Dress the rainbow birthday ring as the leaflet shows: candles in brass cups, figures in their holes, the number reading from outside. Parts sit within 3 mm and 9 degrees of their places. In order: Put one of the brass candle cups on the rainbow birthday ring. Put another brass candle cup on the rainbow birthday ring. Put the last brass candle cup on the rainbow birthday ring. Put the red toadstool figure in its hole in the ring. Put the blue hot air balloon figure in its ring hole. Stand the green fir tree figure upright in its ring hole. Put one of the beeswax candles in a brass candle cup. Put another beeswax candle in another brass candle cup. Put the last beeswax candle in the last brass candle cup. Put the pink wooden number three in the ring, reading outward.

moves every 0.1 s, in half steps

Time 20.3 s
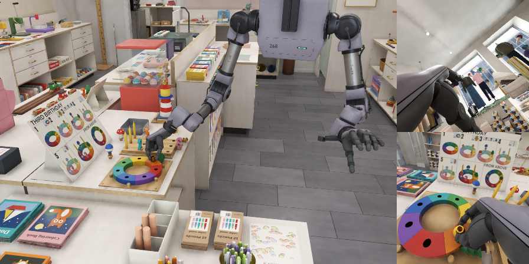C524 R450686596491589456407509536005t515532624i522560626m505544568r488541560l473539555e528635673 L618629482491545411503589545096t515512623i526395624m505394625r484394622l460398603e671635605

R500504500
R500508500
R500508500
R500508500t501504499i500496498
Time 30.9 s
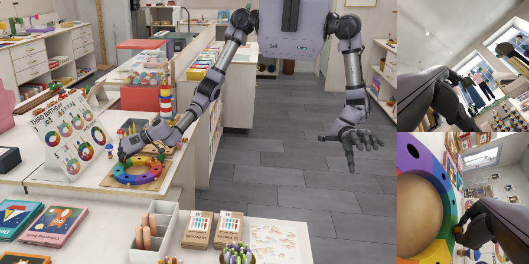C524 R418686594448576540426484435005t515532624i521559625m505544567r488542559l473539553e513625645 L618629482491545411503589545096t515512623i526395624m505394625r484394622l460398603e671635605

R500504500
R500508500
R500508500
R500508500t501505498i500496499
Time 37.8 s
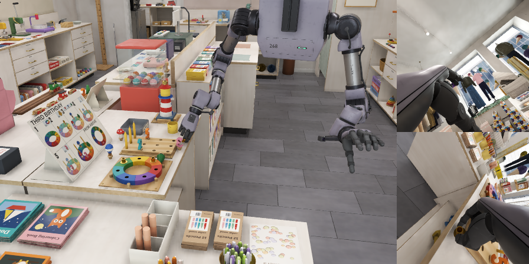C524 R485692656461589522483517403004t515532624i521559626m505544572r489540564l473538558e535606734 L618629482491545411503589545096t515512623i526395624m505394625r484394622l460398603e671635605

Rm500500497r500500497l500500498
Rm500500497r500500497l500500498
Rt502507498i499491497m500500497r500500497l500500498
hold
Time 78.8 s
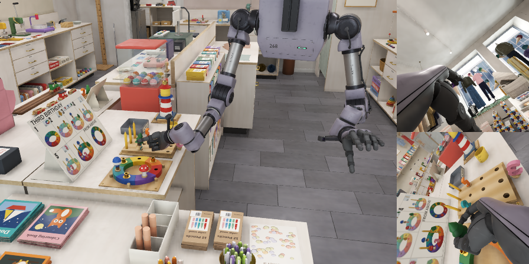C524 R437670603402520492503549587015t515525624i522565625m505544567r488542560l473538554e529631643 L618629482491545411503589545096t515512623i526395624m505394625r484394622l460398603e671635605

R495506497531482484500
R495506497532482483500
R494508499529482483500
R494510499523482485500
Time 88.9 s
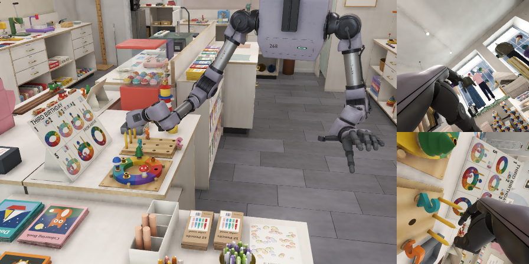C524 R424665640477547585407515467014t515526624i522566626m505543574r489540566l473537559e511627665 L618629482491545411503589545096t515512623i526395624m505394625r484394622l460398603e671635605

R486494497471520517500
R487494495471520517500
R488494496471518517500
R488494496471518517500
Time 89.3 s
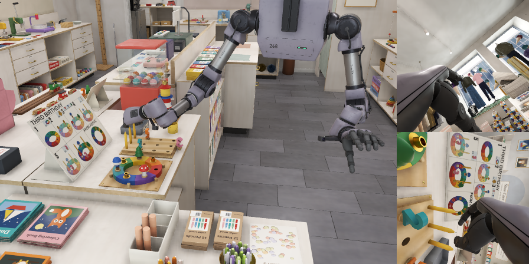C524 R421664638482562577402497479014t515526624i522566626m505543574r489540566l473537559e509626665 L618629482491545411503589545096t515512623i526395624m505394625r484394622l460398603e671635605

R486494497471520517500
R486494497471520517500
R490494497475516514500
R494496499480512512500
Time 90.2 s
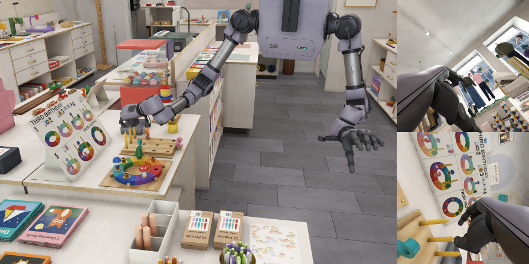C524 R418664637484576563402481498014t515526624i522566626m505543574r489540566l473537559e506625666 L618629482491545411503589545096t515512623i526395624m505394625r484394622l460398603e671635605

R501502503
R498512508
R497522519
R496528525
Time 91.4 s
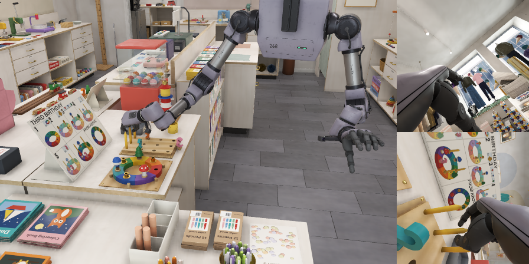C524 R417675647484576563402481498010t515529624i522563625m505544574r489540565l473538559e507625672 L618629482491545411503589545096t515512623i526395624m505394625r484394622l460398603e671635605

Rt501509498i499490497m500500497r500500497
Rt499498501i500504501m500500501r500500502l500499501
Rt499494502i501508502r500500503
Ri501509502
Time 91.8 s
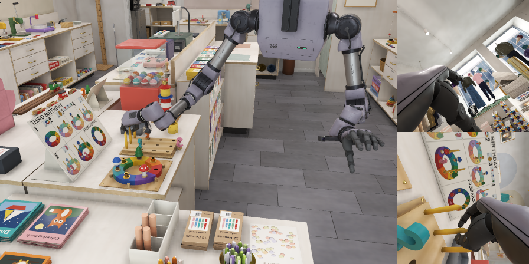C524 R417675647484576563402481498008t515530624i522562625m505544573r489540566l473537559e507625672 L618629482491545411503589545096t515512623i526395624m505394625r484394622l460398603e671635605

Ri500503501m500500501
Rt500503500i500498500
R497500501t501505499i500497499
Rt501507499i500496499m500500498r500500498l500501498
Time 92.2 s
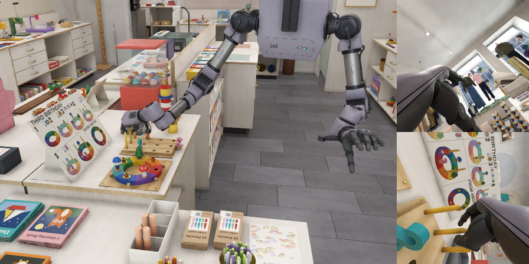C524 R417675647484576563402481498008t515531625i522563625m505543574r489540566l473537559e507625672 L618629482491545411503589545096t515512623i526395624m505394625r484394622l460398603e671635605

Rt500503500i500497500m500500501r500499500l500501500
Rt500503500i500497500m500500501l500500501
Rt500503500i500497500m500500501r500500501
Rt500504500i500496500
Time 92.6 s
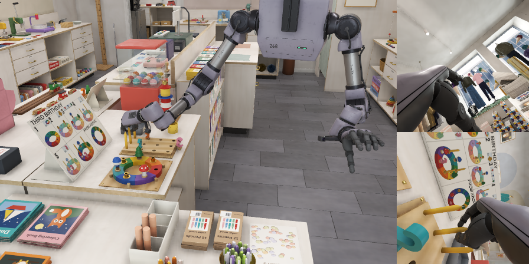C524 R416675647484576563402481498002t515535624i522560625m505543575r489540566l473538560e507625672 L618629482491545411503589545096t515512623i526395624m505394625r484394622l460398603e671635605

Rt500504500
Rt500502499i500498499m500500499r500500499l500500499
Rm500500497r500500498l500500498
R502498501t501505499i500495499r500500497l500500497
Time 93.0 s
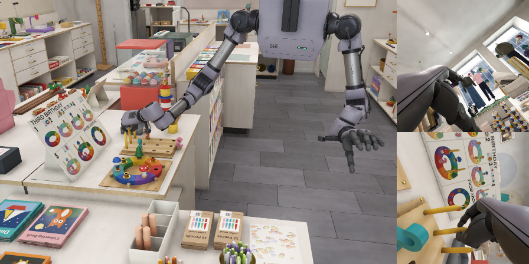C524 R416675647484576563402481498000t515536624i522559625m505544573r489540565l473538559e507625672 L618629482491545411503589545096t515512623i526395624m505394625r484394622l460398603e671635605

R500486500m500500497r500500497
R500470500m500500498r500501498l500501498
R505454496
R512444490502498501500
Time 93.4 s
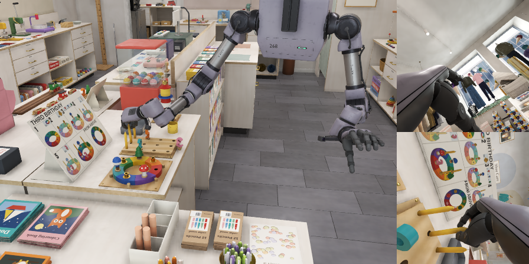C524 R417669647484576563402481498000t515536625i521559626m505544570r489541562l473538556e506624674 L618629482491545411503589545096t515512623i526395624m505394625r484394622l460398603e671635605

R528432472502494501500
R542424454501490498500
R548426437501486498500
R547430423500484500500
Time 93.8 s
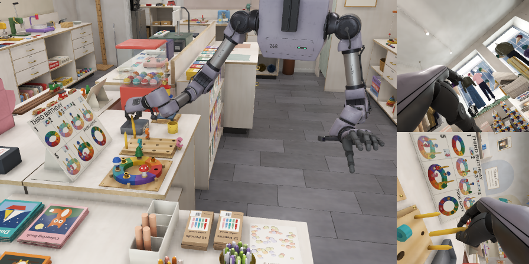C524 R424655638479576562402481491000t515537625i521559626m505544570r489541562l473539556e507625675 L618629482491545411503589545096t515512623i526395624m505394625r484394622l460398603e671635605

R539448407500480500500
R526466398500478500500
R509490395500476500500
R492508394500476500500
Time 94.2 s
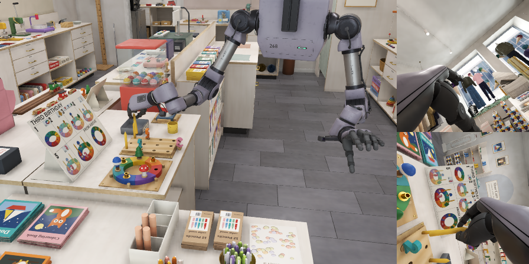C524 R429647617470576558405481475000t515537625i521559626m505544570r489541562l473539556e513628661 L618629482491545411503589545096t515512623i526395624m505394625r484394622l460398603e670635605

R474526399500478500500
R458538406498480499500
R455552425498482499500
R460556446497486501500
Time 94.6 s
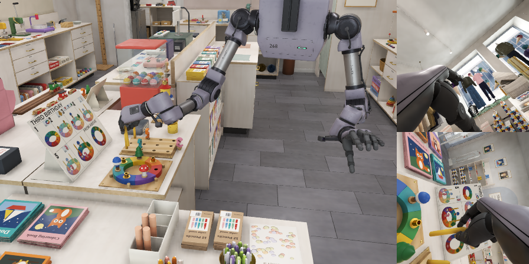C524 R421654597462576553409481462000t515537625i521559626m505544570r489541562l473539556e513624644 L618629482491545411503589545096t515512623i526395624m505394625r484394622l460398603e670635605

R476554472497492501500
R488546489
R494530499
hold
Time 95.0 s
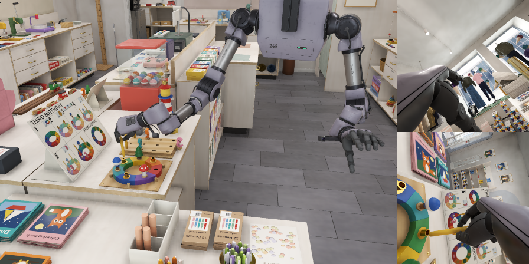C524 R418663594460576551411481459000t515537625i521559626m505544570r489541562l473539556e512622640 L618629482491545411503589545096t515512623i526395624m505394625r484394622l460398603e671635605

R500502500
hold
hold
R500502500499500502500
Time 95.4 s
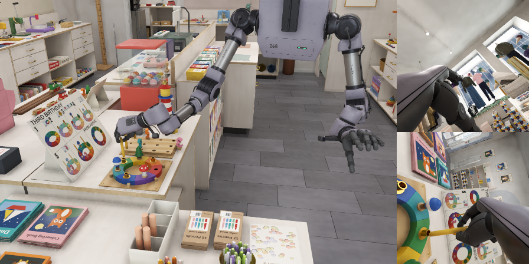C524 R418663593460576551411481459000t515537625i521559626m505544570r489541562l473539556e512622640 L618629482491545411503589545096t515512623i526395624m505394625r484394622l460398603e671635605

R502502501498500504500
R504504502497500505500
R502504501495500504500
R502504501496500503500
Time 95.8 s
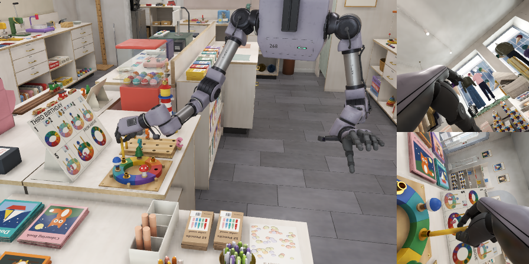C524 R418664594458576549411477460000t515537625i521559626m505544570r489541562l473539556e513623641 L618629482491545411503589545096t515512623i526395624m505394625r484394622l460398603e671635605

R502504501498500504500
R502508501498500504500
R500512500
R500512500
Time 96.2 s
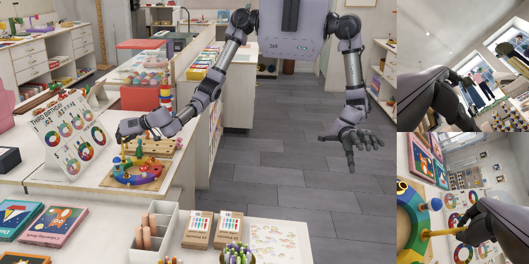C524 R418665594456576548412475460000t515537625i521559626m505544570r489541562l473539556e513624642 L618629482491545411503589545096t515512623i526395624m505394625r484394622l460398603e671635605

R500510500
R500508500
hold
hold
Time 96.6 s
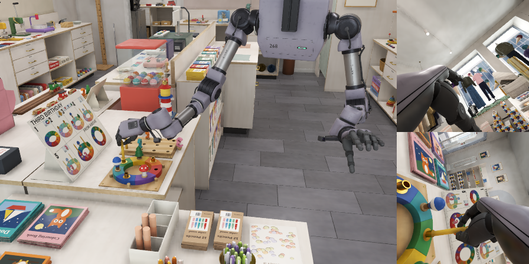C524 R418667594456576548412475460000t515537625i521559626m505544570r489541562l473539556e513624641 L618629482491545411503589545096t515512623i526395624m505394625r484394622l460398603e671635605

hold
R500490500
R500480500
R500484500
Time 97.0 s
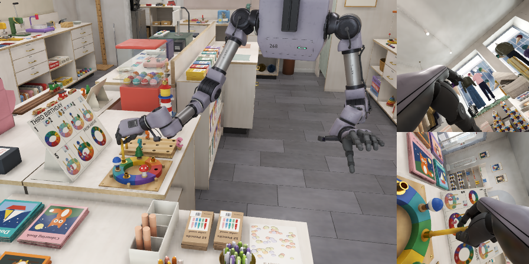C524 R418665594456576548412475460000t515537625i521559626m505544570r489541562l473539556e513624642 L618629482491545411503589545096t515512623i526395624m505394625r484394622l460398603e671635605

hold
hold
R500508500
R500512500
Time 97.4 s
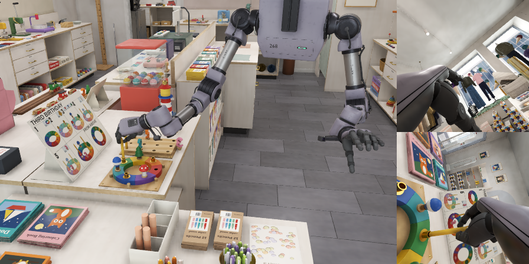C524 R418665594456576548412475460000t515537625i521559626m505544570r489541562l473539556e513624642 L618629482491545411503589545096t515512623i526395624m505394625r484394622l460398603e671635605

R500514500
R500512500
R500512500
R500512500
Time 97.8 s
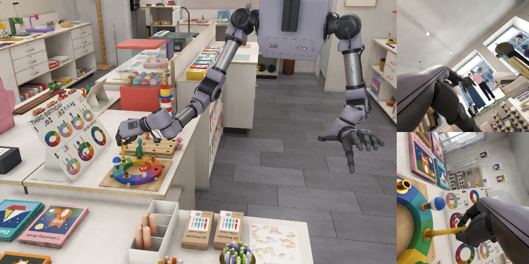C524 R418668594456576548412475460000t515537625i521559626m505544570r489541562l473539556e513624641 L618629482491545411503589545096t515512623i526395624m505394625r484394622l460398603e671635605

hold
hold
hold
R500490500
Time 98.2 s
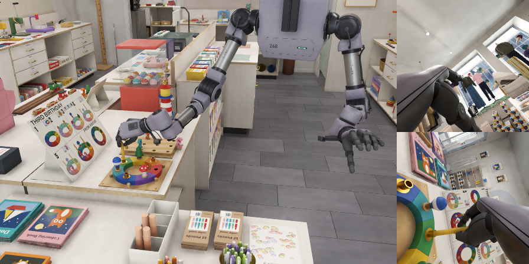C524 R418668594456576548412475460000t515537625i521559626m505544570r489541562l473539556e513624641 L618629482491545411503589545096t515512623i526395624m505394625r484394622l460398603e671635605

R500482500
R500486500
hold
hold
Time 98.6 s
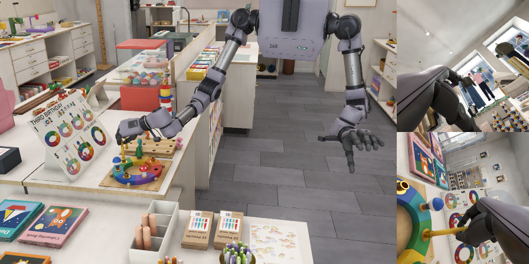C524 R418666594456576548412475460000t515537625i521559626m505544570r489541562l473539556e513624642 L618629482491545411503589545096t515512623i526395624m505394625r484394622l460398603e671635605

R500504500
R500508500
R500512500501500498500
R501512498
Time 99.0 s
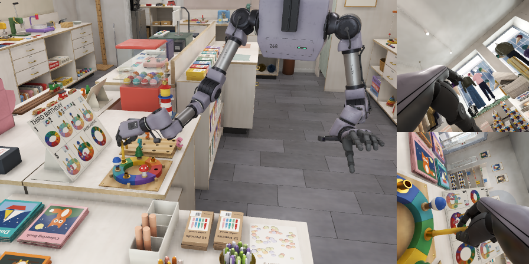C524 R418668594457576548412476460000t515537625i521559626m505544570r489541562l473539556e513624641 L618629482491545411503589545096t515512623i526395624m505394625r484394622l460398603e671635605

R499512497
R500512500
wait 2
R502504501
hold
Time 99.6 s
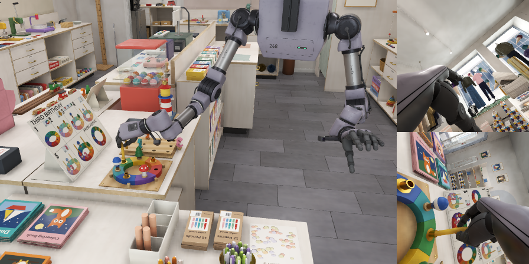C524 R418669593457576548412475460000t515537625i521559626m505544570r489541562l473539556e513623640 L618629482491545411503589545096t515512623i526395624m505394625r484394622l460398603e671635605

hold
R501494503
R501486503
R499486502
hold
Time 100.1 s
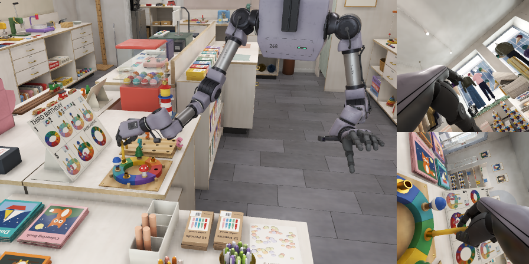C524 R418667594457576548412476460000t515537625i521559626m505544570r489541562l473539556e513624641 L618629482491545411503589545096t515512623i526395624m505394625r484394622l460398603e671635605

hold
hold
R501506498501500503500
R502510496
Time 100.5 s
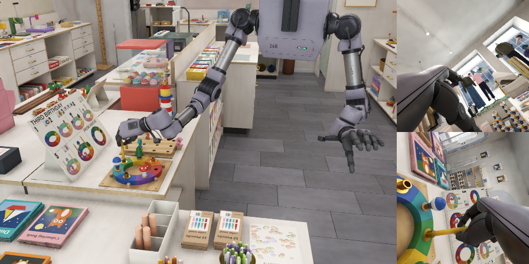C524 R418668593456575549412475460000t515537625i521559626m505544570r489541562l473539556e513623641 L618629482491545411503589545096t515512623i526395624m505394625r484394622l460398603e671635605

R501512498502500501500
R500512500
R500512500
R500514500
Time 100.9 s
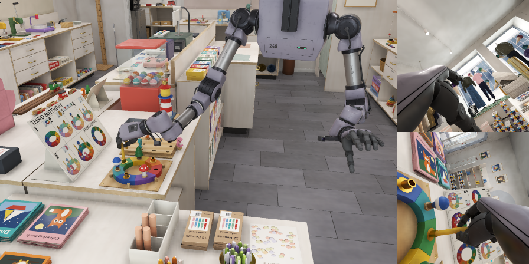C524 R419670593456575549412475460000t515537625i521559626m505544570r489541562l473539556e514623640 L618629482491545411503589545096t515512623i526395624m505394625r484394622l460398603e671635605

hold
hold
hold
R500492500
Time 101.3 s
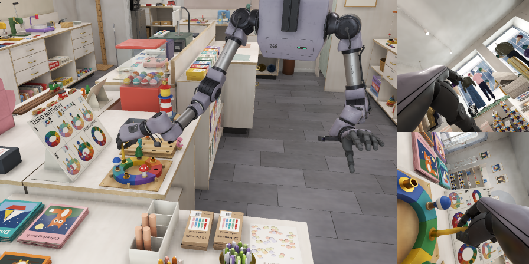C524 R418671593456575549412475460000t515537625i521559626m505544570r489541562l473539556e513623639 L618629482491545411503589545096t515512623i526395624m505394625r484394622l460398603e671635605

R502482501
R500484500
hold
hold
hold
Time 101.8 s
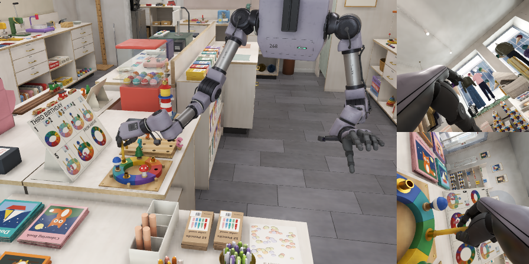C524 R419668593456575549412475460000t515537625i521559626m505544570r489541562l473539556e514623640 L618629482491545411503589545096t515512623i526395624m505394625r484394622l460398603e671635605

R500504500
R500508500
R500512500
R500512500
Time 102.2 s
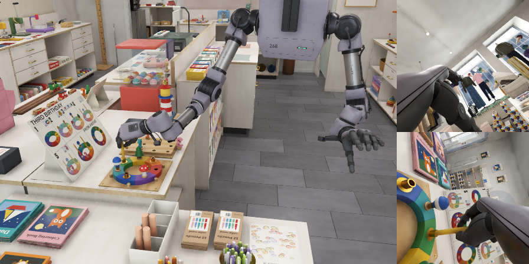C524 R419670593456575549412475460000t515537625i521559626m505544570r489541562l473539556e514623640 L618629482491545411503589545096t515512623i526395624m505394625r484394622l460398603e671635605

R500512500
R500512500
hold
hold
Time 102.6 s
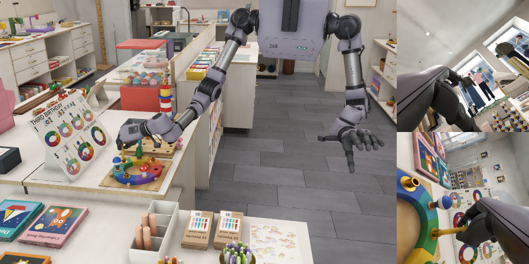C524 R418672593456575549412475460000t514537625i521559626m505544570r489541562l473539556e513623639 L618629482491545411503589545096t515512623i526395624m505394625r484394622l460398603e671635605

hold
hold
R500492500
R502484501
R500484500
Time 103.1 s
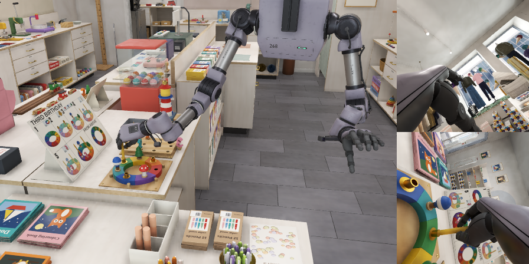C524 R419670593456575549412475460000t515537625i521559626m505544570r489541562l473539556e514623640 L618629482491545411503589545096t515512623i526395624m505394625r484394622l460398603e671635605

hold
hold
hold
R499504502
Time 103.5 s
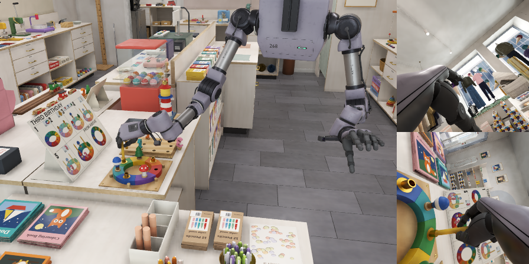C524 R419670593456575549412475460000t515537625i521559626m505544570r489541562l473539556e514623640 L618629482491545411503589545096t515512623i526395624m505394625r484394622l460398603e671635605

R499508502498500499500
R499510502
R500512500
R500512500
